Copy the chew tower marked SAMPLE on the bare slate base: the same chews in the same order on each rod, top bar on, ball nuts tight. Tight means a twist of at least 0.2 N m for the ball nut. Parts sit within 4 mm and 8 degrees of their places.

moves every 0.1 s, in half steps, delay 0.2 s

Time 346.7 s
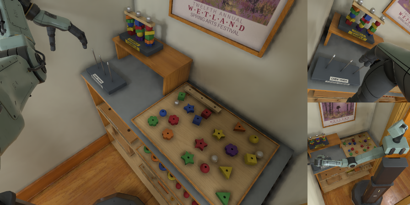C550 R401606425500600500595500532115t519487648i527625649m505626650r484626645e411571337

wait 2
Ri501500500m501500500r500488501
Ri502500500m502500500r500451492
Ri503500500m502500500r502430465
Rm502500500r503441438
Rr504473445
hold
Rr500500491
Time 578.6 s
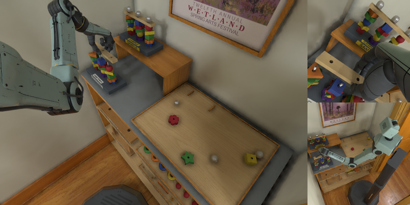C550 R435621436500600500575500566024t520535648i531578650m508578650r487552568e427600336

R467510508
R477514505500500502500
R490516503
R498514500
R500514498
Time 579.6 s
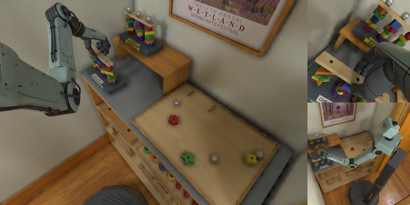C550 R428627438498600500575501566024t520535648i531578650m508578650r487552568e425600336

R500500500
R500508500
R500516500
R500520500
R500516500
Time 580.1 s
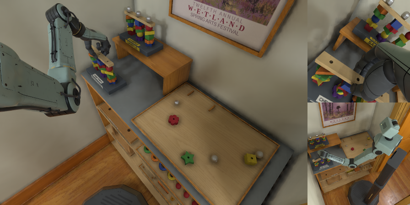C550 R428629438498600500575501566024t519535648i530578650m508578650r487552568e425601335

R500508500
R500502500
hold
hold
Rt501514497i499492498m500493498
Rt501500500i500499500m500499500
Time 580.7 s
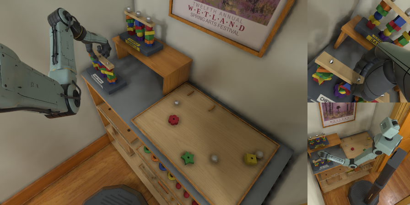C550 R428631438498600500575501566024t519535648i530578650m508578650r487552568e426601334

Rt500499500i500501500m500501500
Ri500501500
Rt500501500i500501500m500501500
Rt500500499i500501500m500501500
Rt500496500i500505500m500505500r500500501
Rt500495500i500505500m500506500r500498505
Rt500496500m500503500r500499506
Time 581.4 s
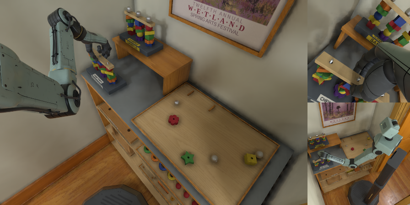C550 R428632438498600500575501566029t519532649i531580650m508580650r487552568e426601334

Rt500499500r500499506
Rr500499506
Ri500499500r500498505
R500488500r500499504
R502466498
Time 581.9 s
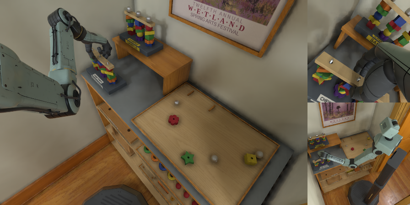C550 R428632438498600500575501566038t519528649i531585650m508584650r487549577e426601334

R516452486500498500500
R538456466500496500500
R561472447500496500500
R574488436500496500500
R581500431498494500500
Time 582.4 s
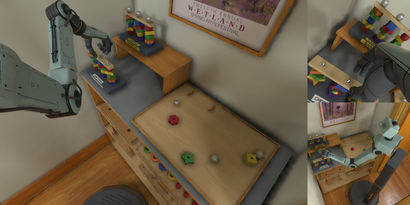C550 R434622433498600501574501568037t519528649i531584650m508584650r487549580e429603331

R581508431498494498500
R581514431498494498500
R579520431498494500500
R576524432500494500500
R576526432500494498500
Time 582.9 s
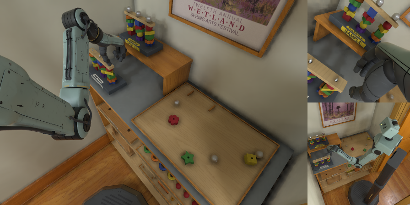C550 R454623416499600501570500571037t519528649i531584650m508584650r487549580e436610317

R576528432498496498500
R576530432498496500500
R576530434500494500500
R576530434500494498500
R578530435500494498500
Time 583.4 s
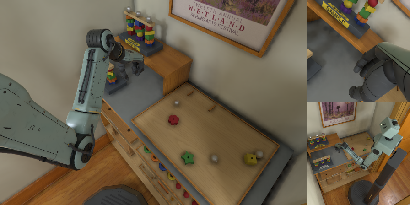C550 R477631395498600500566501575037t519528649i531584650m508584650r487549580e440615295

R580530437500494498500
R583532447498496498500
R591534466498496498500
R596534489500494498500
R597532513500494498500
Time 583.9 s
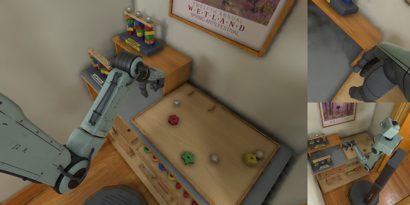C550 R500640379499600500561501579037t519528649i531584650m508584650r487549580e441616288

R593530529498494498500
R585526534500496498500
R565526530500496498500
R538530519
R517526510
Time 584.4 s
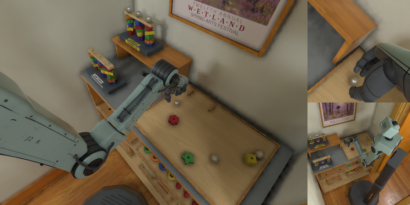C550 R523648383499600500557501582037t519528649i531584650m508584650r487549580e451614297

hold
hold
R498500500
hold
R500508500
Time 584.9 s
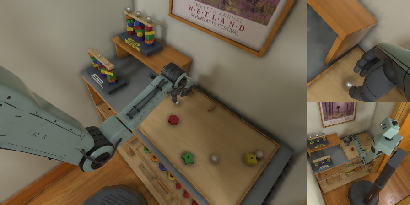C550 R529653386500600500556500583037t519528649i531584650m508584650r487549580e455613300

R500520502
R498532502
R498538502
R500538500
R500532500
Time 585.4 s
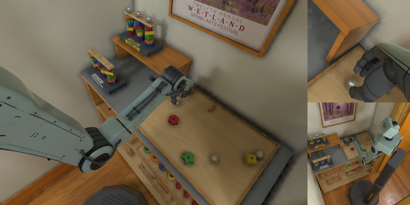C550 R528658386500600500556500583037t519528649i531584650m508584650r487549580e454613299

R500520500
R500508500
hold
hold
Rt500504500i500495500m500496500
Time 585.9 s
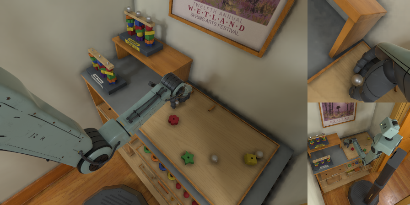C550 R528664386500600500556500583037t519528649i531584650m508584650r487549580e454613299

Rt500505500i500494500m500494500
Rt500505500i500493500
Rt500505500i500494500m500494500
Rt500504500
Rt500504500i500497499
Rt501505498i499495498m500497498r500500499
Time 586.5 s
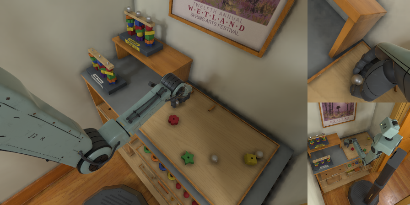C550 R528664386500600500556500583023t519534649i531576651m508577650r487549580e454613299

Rt501511497i499492498m500495498r500500496
R498490500t501508498i499494499m500496498
R496468500t501513497i499493498m500495498r500500496
R483452492500492500500t501514496i499492497m500494497r500500497
R456446481500484500500m500494498r500500497
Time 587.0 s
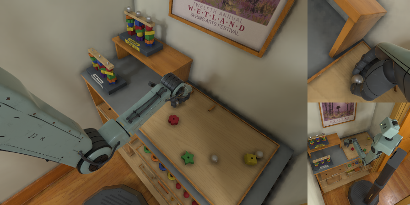C550 R528663386500600500556500583019t519536648i531574650m508574649r487549576e453613299

R431452470500476500500t502512497i499493498r500500497
R415462466500470500500t502511497r500501497
R408468473500466502500m499495498r500501497
R406468491500464502500t501510497r500501497
R410466516500464502500t501510498i499494499m499496499r500501497
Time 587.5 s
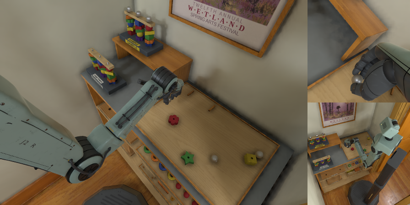C550 R512650379501600500538499592018t519537648i531574650m509574649r487549571e444615290

R415466538498464502500
R421468555498466502500r499502499
R426468566500466504500t501508498m500497499
R429468570502466502500t501506498i499495498m500498499r500501500
R431468570500468502500t500504499i499496499r500499501
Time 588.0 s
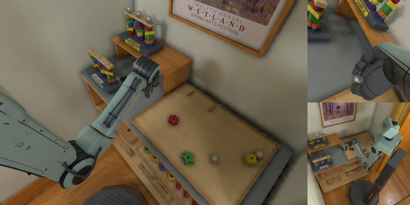C550 R489641387501600500506500600019t519536649i531574651m508574650r486552568e444615294

R429468572500468502500t500503499i500497499m500499500r500498503
R427468572502466502500t501505499
R427468572502466502500t501506499
R429468572500468502500m500498499
R429468572500468502500
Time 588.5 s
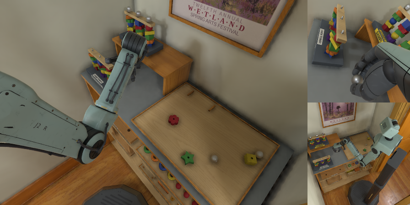C550 R469632407501600500475500597020t519535649i531574650m508574650r486550570e449611310

R429470570502468502500t501505499
R429474572502468502500t501504499m500499499r500500501
R427478572502468502500i499497499
R427480572502466500500r500500502
R427482572502466500500t501506499i499496499
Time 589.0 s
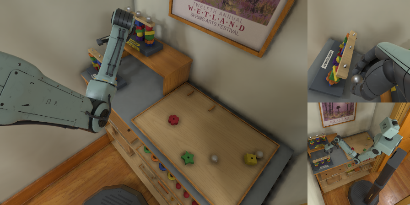C550 R452625424500600499449501586019t519536649i531574650m508574650r486550571e449605327

R427486574502468502500t501507499m500498500r500500499
R427490574502468502500t501508498i499495499m500497499r500501497
R429494570502468500500
R434496567502470500500t501505498m500498499
R445496556502474502500t500504499i499496499
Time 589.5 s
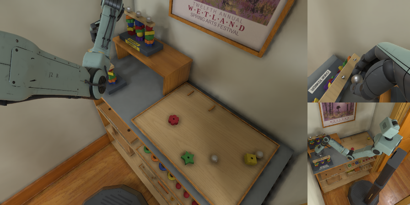C550 R432621445500600499425501566019t519536649i531574651m508574650r486550571e446591348

R459496542502482502500m500499500r500499501
R475498525504490500500t501507499m500498500
Ri499496498m500498499
Rr500501499
Rt501505499i500496499
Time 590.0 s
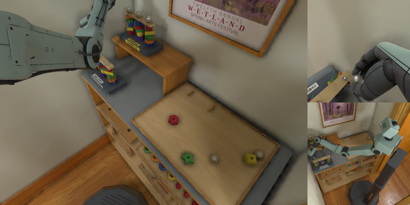C550 R418621458500600500413501549019t519536649i531574651m508574650r486550570e442576363

R500500500m500499500r501500500
R495502493t501507498i499495499m500498499
R486504480
R483508474t501505499i499496499
R488512479m500499500
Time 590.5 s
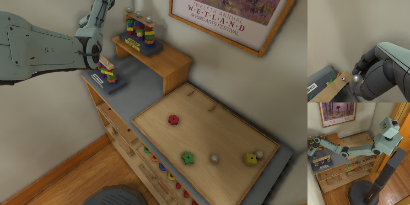C550 R417621457500600500413500549019t519536649i531574650m508574650r487550570e441579361

R495516489t501507499i499495499m500498500r499500500
R498516498
R500516500t501506498r500501499
R500514500t501504499i500496499r500501500
R500510500t501503499i500497499m500499500r500500501
